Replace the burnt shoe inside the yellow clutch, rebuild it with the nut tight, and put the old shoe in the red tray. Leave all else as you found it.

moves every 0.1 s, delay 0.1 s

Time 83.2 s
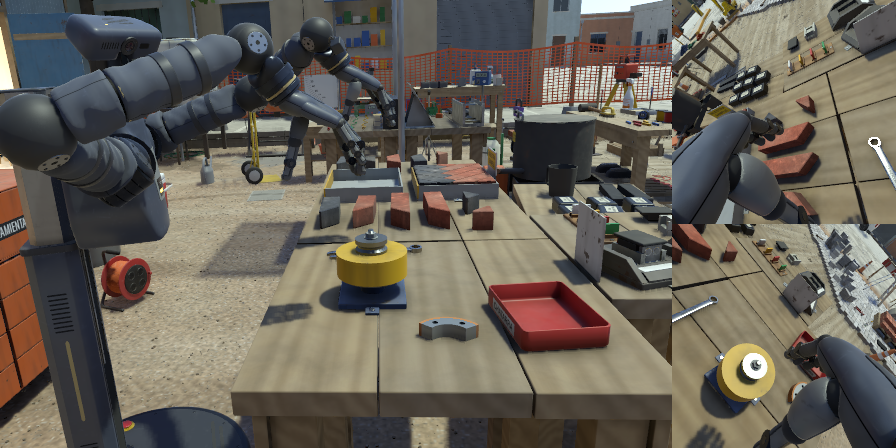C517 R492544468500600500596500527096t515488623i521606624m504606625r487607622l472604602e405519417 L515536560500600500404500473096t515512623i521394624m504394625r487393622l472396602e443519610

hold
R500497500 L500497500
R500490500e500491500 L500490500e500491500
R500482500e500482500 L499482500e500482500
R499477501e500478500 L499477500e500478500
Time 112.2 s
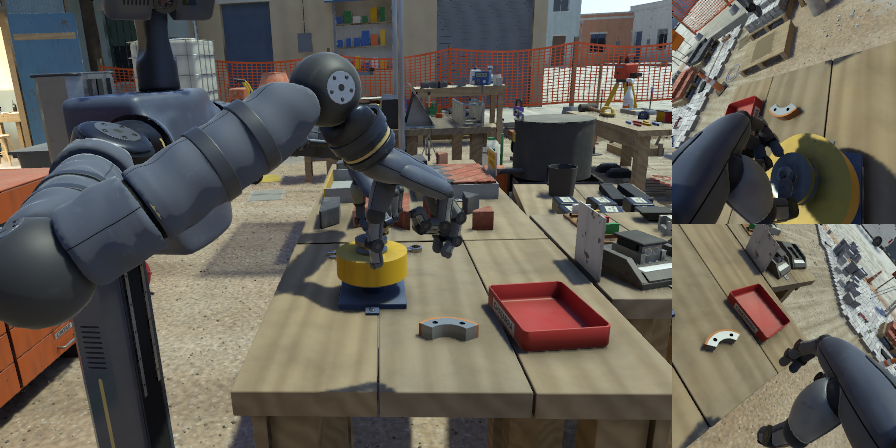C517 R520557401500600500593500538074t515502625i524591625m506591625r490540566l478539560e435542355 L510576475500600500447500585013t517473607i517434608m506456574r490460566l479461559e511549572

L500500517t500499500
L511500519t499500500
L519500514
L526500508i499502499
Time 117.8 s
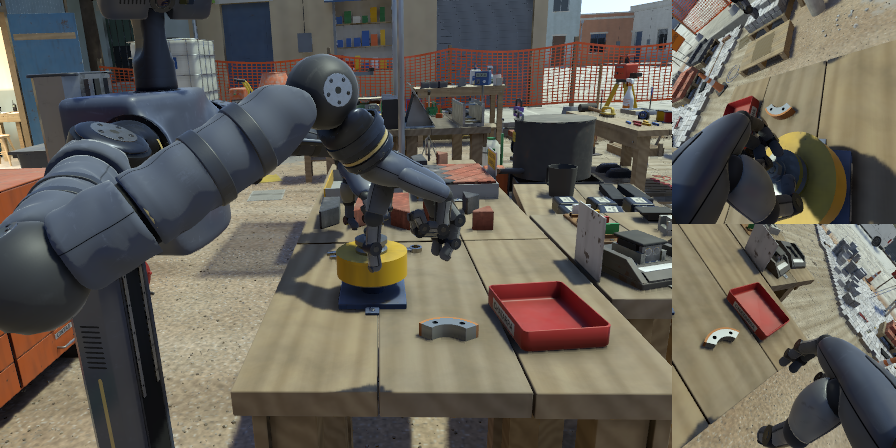C517 R520557400500600500593500538074t515502625i524591625m506591625r490540566l478539560e434542355 L509575478500600500448500585013t518473606i518432607m506456574r490460566l479461559e509549577

L525501508i499503500
R502500502 L521501502
L512500499
hold
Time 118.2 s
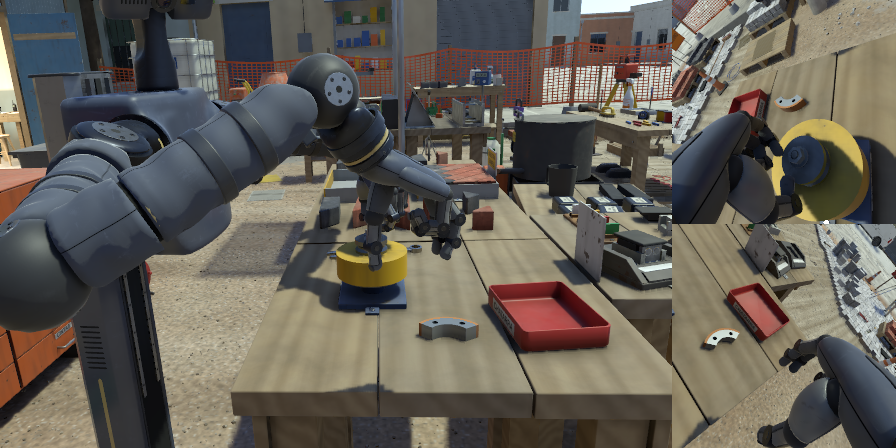C517 R520557401500600500593500538074t515502625i524591625m506591625r490540566l478539560e435542355 L517576481500600500447500585013t517473606i517433608m506456574r490460566l479461559e508549579

L499499498
hold
R500500500 L499500499500497500500t500496500i500504500
R500500500 L491501495500485500500i501505500
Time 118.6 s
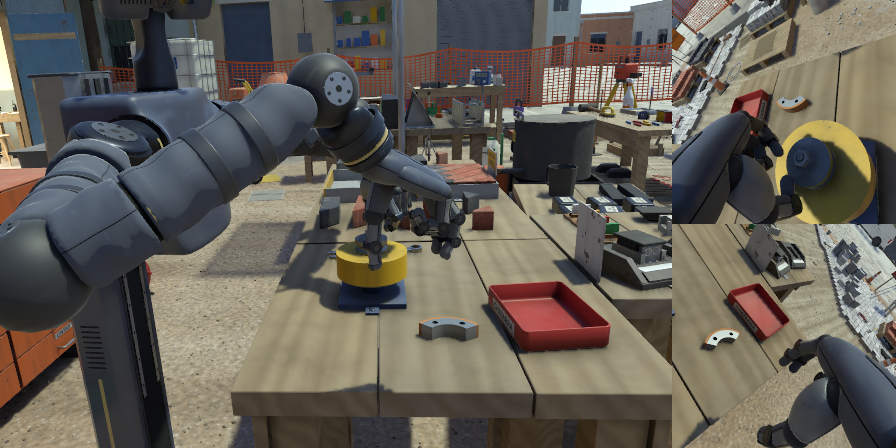C517 R520557400500600500593500538074t515502625i524591625m506591625r490540566l478539560e435542355 L517575480500600500447500585013t517473606i517433608m506456574r490460566l479461559e508549579

L484500490500474500500t500496500i501505500
L487499492500477499500i501505500e509496475
L495499497500486499500t500498500i500505500e505496486
L499501501500495500500t500503500i500505500e502497497
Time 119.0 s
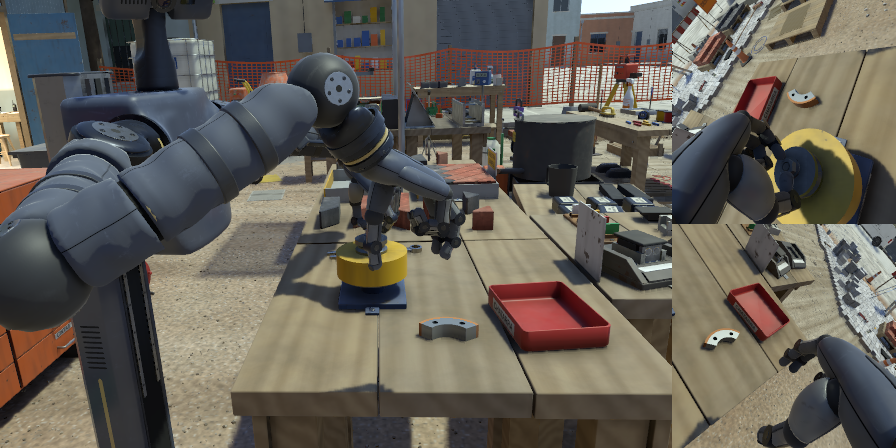C517 R520558400500600500593500538074t515502625i524591625m506591625r490540566l478539560e435542355 L512575477501600500424501565005t517468607i518440608m506456574r490460566l479461559e512548570

L500502502500501501500t500500499i500502499e499500500
Lt501496498i501504497m500500498r500500498l500500499
L499502501500500500500i501504497m500500497r500500497l501500497
L499501501500498500500m500500497r500500497
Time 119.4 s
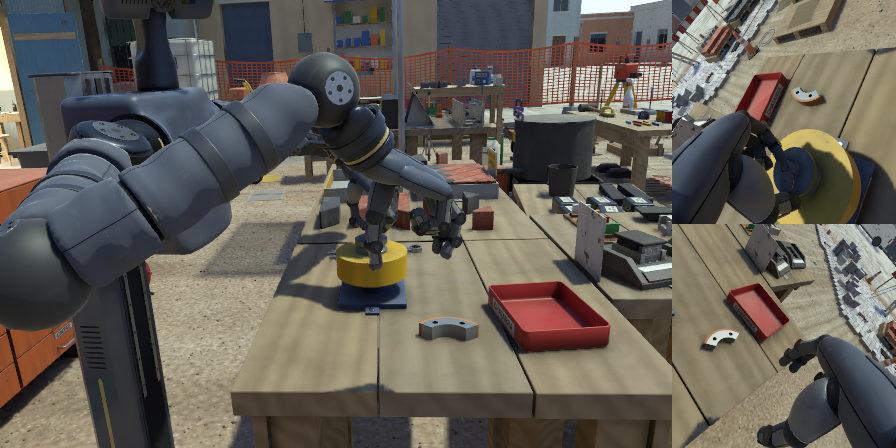C517 R520557400500600500593500538074t515502625i524591625m506591625r490540566l478539560e435542355 L513576477500600500423500564005t518469606i518441608m506456573r490460565l478461558e512548570

L500501501501497500500i501506498m500500497r500500497l501500498
L500501501500491500500t500496498i501507497m500500497r500500497l500499498
L500501501500483500500t500495497m500500497
L499501501500473500500i501508496m500500497r500499498l500499498e506493474
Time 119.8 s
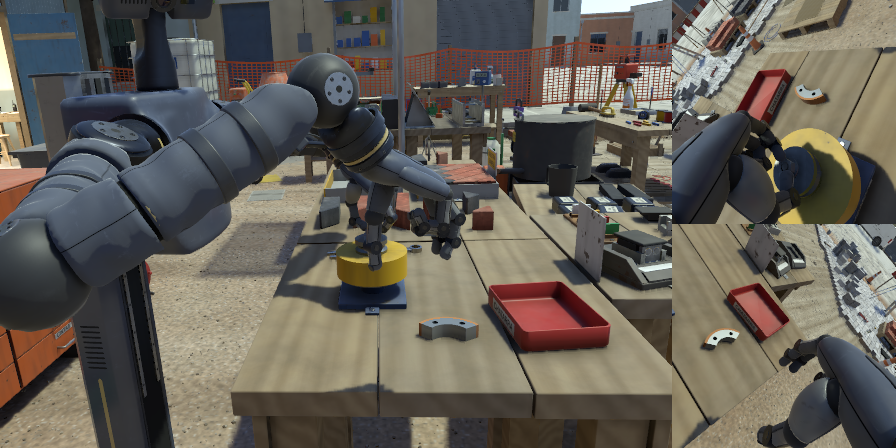C517 R520557400500600500593500538074t515502625i524591625m506591625r490540566l478539560e434542355 L512576478500600500418500558005t518468607i518440608m506456569r490460562l479461555e512548568

L499501501500464500500e509476468
L499502500501456501500t500494496i502509495m500500497r500499498l500499498e510457462
Re500501500 L499501501501452500500e506450456
L499501501501457499500t500493496m500499498r499499498l500499498e501456462
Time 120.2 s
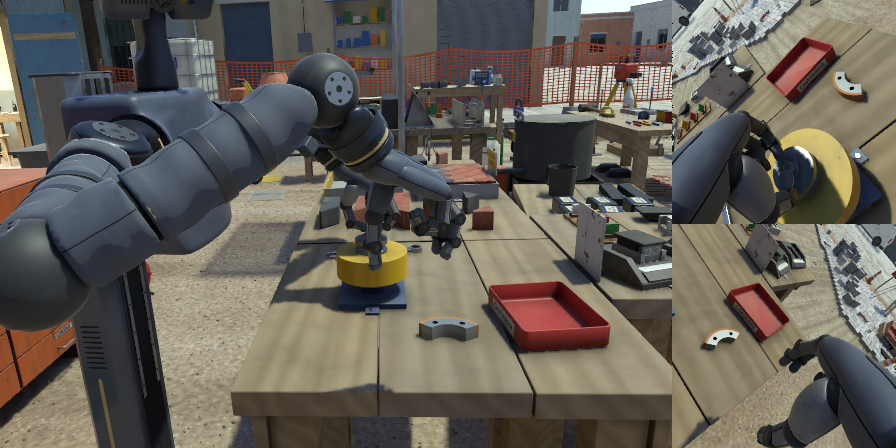C517 R520557400500600500593500538074t515502625i524591625m506591625r490540566l478539560e435542355 L512576478499600500400499510005t518468606i518440608m506456566r490459559l479459553e516538555

L499501500500467500500e497465471
L499501501500481500500
L500501501m500499499r500499498
hold
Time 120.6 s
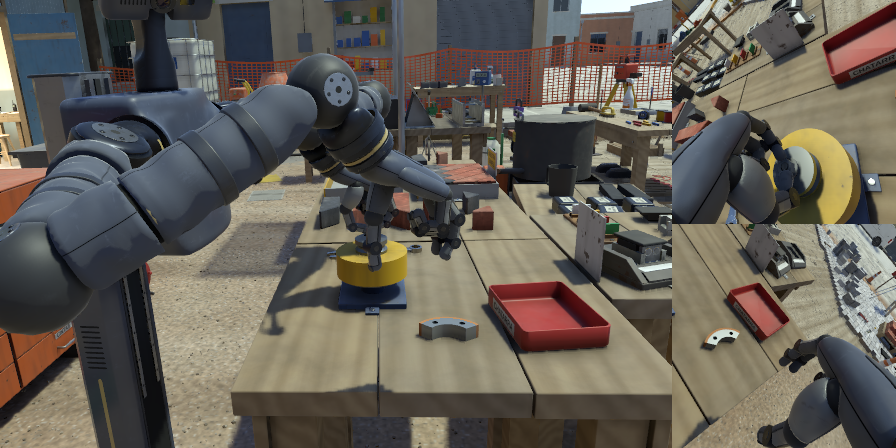C517 R520558400500600500593500538074t515502625i524591625m506591625r490540566l478539560e435543355 L512576478501600500408501461005t518468606i519440608m506455564r490458558l478458552e516523543

hold
L500494500e498486500
R501500501 L500488501e496475501
L501486502499503500500e496477506
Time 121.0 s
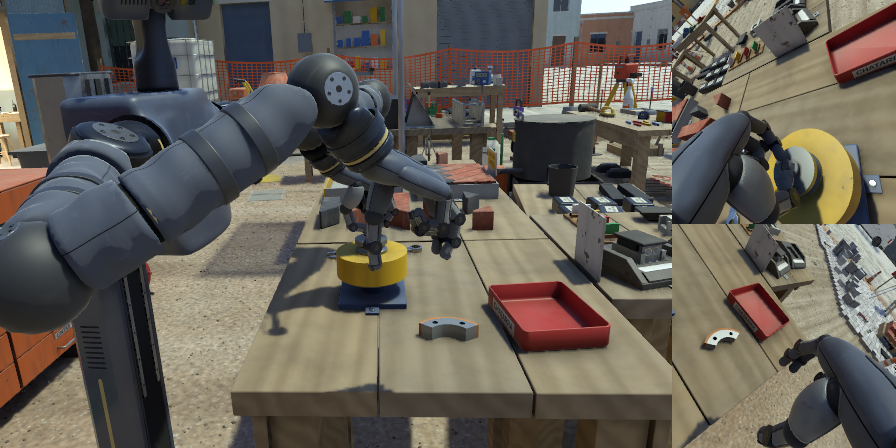C517 R520557400500600500593500538074t515502625i524591625m506591625r490540566l478539560e435543355 L512575478500600500408501460006t518468607i519440608m506454563r490457556l478458551e516521543

R499499503 L503488504500507500500e497483512
R499499514500498500500 L507493509500514501500e498490524
R498500527499497500500 L512497513500521501500e499497537
R498500539499495500500 L515499517499526500500e497502547
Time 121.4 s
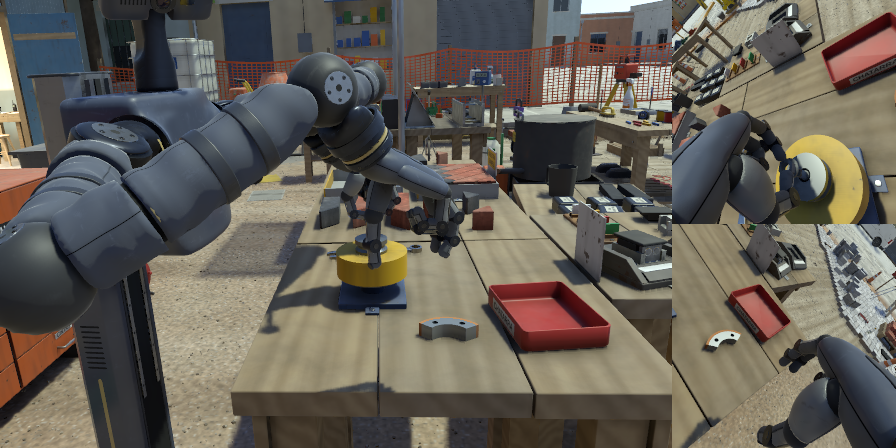C517 R519557403500600500592500539074t515502625i524591625m506591625r490540566l478539560e436543355 L513570480500600500404500471005t518468607i519440608m506454563r490457556l478458551e514513548

R497499547500494500500 L516500519499529500500e494506554
R496499551500494501500 L516500519500530500500e490508555
R496500550500494500500 L517500518500531500500e486510554
R496500550500493500500 L517500518500531500500e483512552
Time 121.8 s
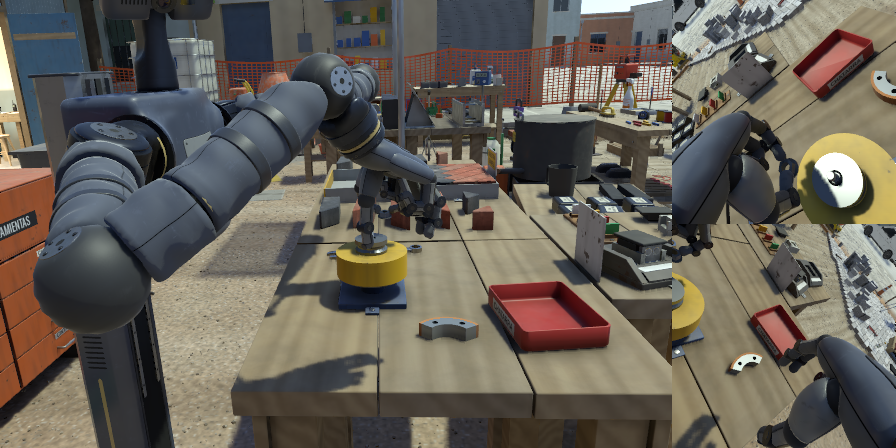C517 R518557422500600499589500546074t515502625i524591625m506591625r490540566l478539560e448546359 L520570488500600500401500513005t518468607i519440608m506454563r490457556l478458551e511515570

R496500550500494500500 L516500518500530500500e481512548
R496501550501494500500 L516500518499530500500e479511543
R496502550501493500500 L517500519499531500500
R496502550500494500500 L517499518500531500500
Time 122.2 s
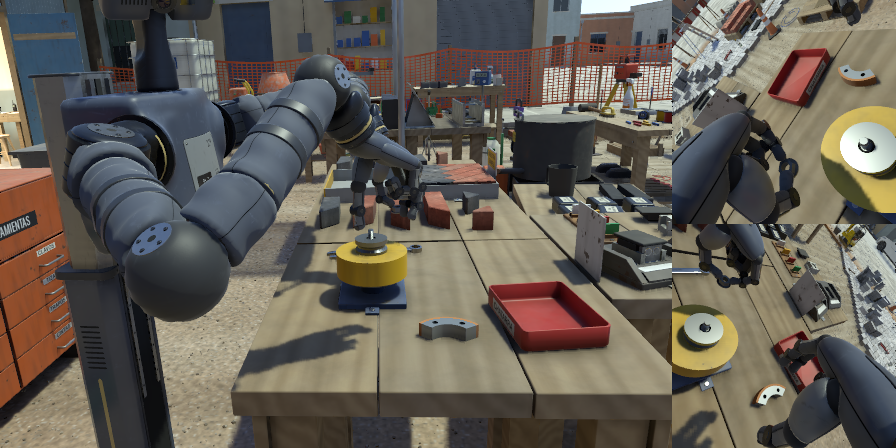C517 R515557444500600500584500554074t515502625i524591625m506591625r490540566l478539560e463547368 L527570496500600500417500556005t518468607i519440608m506454563r490457556l478458551e502520591

R496503550500494501500e535497529 L517499518500531499500
R497503548500494500500 L516500518500531499500
R497503544500494500500 L516500518500531500500
R497503535501495500500 L517500518500531500500
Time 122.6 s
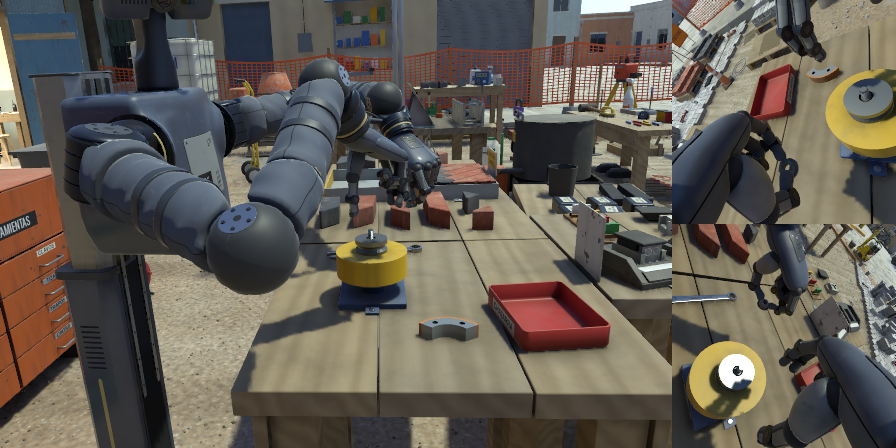C517 R513559469500600499578501563074t515502625i524591625m506591625r490540566l478539560e482547384 L535570505500600500457500590005t518468607i519440608m506454563r490457556l478458551e495526601

R498503524501497500500 L517500518500531500500
R499501512 L516500517500531500500
L516500517500531500500
L516502517500531499500
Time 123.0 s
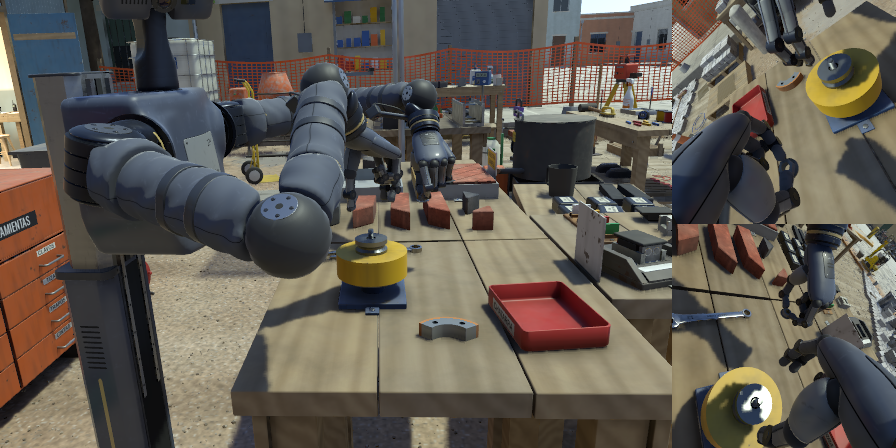C517 R512560478500600500575501566074t515502625i524591625m506591625r490540566l478539560e485547390 L542570513499600500496500600005t518468607i519440608m506454563r490457556l478458551e497530600

L516505517500531499500
L517514518500531500500e515505478
L516524517501529500500
L512537513501523499500t500492495i501509496m500500499
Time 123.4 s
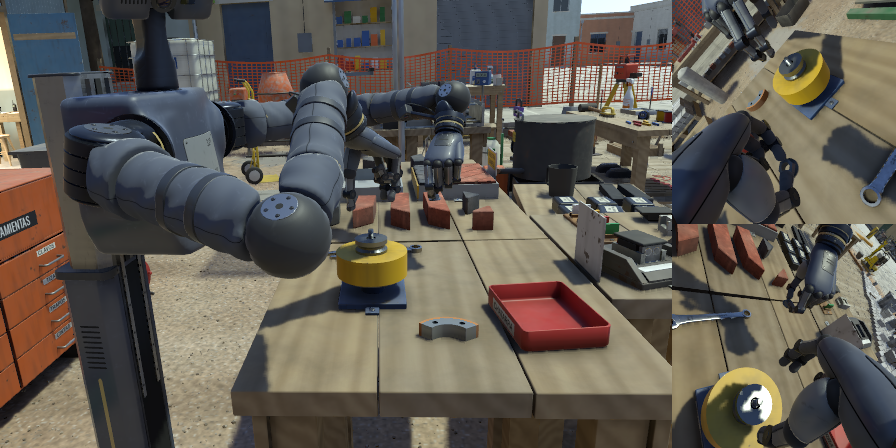C517 R512560477500600500575500566074t515502625i524591625m506591625r490540566l478539560e485547389 L549573520500600499542501591005t518468607i519440608m506454563r490457556l478458551e503533592

L508547509500516499500
L506547507500511500500
L505542506500509500500e504516488
L504532503501506499500e503509491
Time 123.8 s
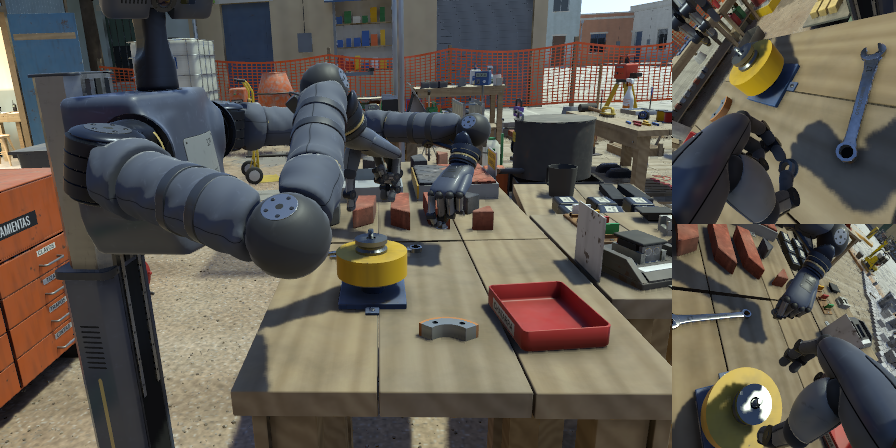C517 R512560477500600500575500566074t515502625i524591625m506591625r490540566l478539560e485547389 L553594526499600499566501575005t518468606i518440608m506454562r490457556l478458551e507543583

L502522501501503499500
L500516500
L500513501
L500507501
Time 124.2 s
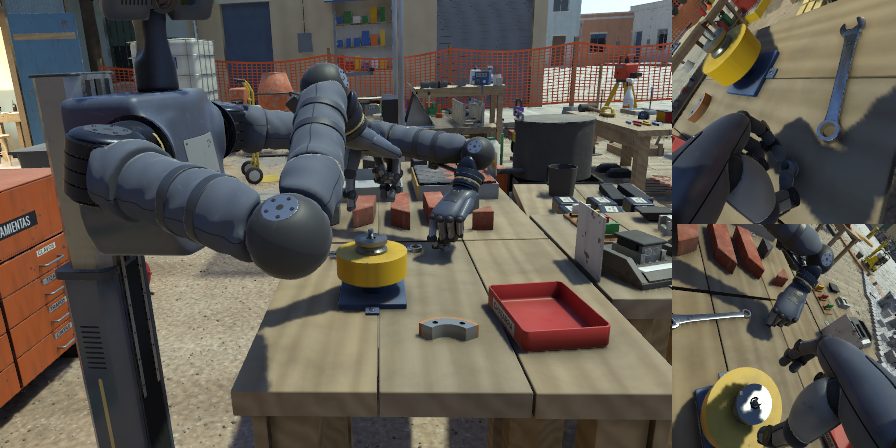C517 R512560477500600500575500566074t515502625i524591625m506591625r490540566l478539560e485547389 L554604526500600500569500572005t518468606i518440608m506454562r490457556l478458551e508546581

L500502500
hold
hold
R499510500 Lt500496498i501505498
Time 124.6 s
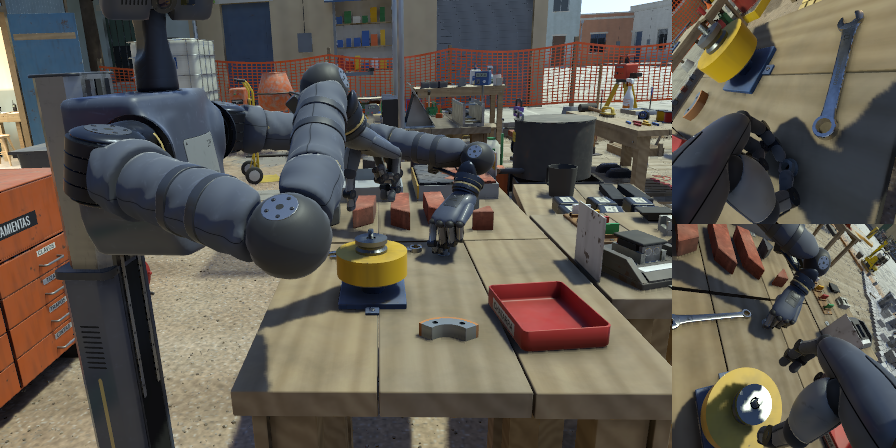C517 R512560477500600500575500566074t515502625i524591625m506591625r490540566l478539560e485547389 L554605526500600500569500572005t518468606i518440608m506454562r490457556l478458551e508546581

R499520500 Lt501500500i500501500
R499526499 Lt500502500i500498500
R500527499 L500500500500499500500t500503500i500497500
R499525500 L499500500500500500500t499505501i499494500m500500501r500500501l500500501
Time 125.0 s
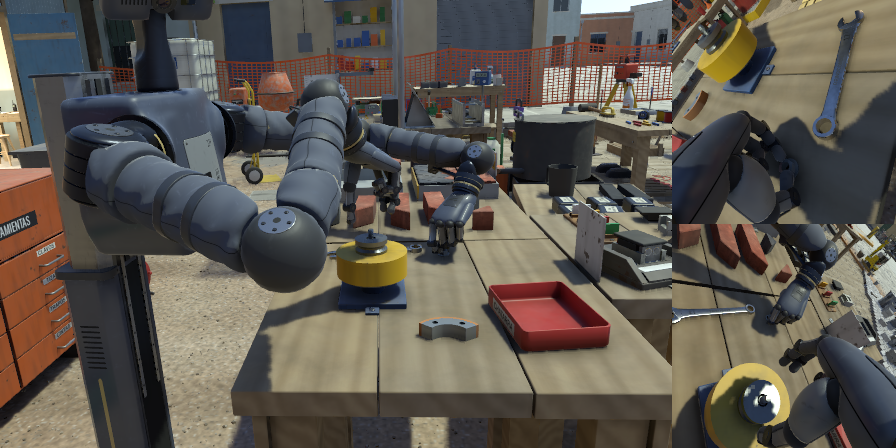C517 R512569477499600500575501566074t515502625i524591625m506591625r490540566l478539560e482554388 L554605526500600500569500573007t518469606i518439608m506454562r490457556l478458551e508546581

R499521500 L499498500t499505500i499493500m500501505r500500503
R500518500 L500488500500501500500m500501506r500501503l501502505
R500515500 L500479500i500498499m500500506r500502506l500501503
R500509500 L500484500m500500506l501503504
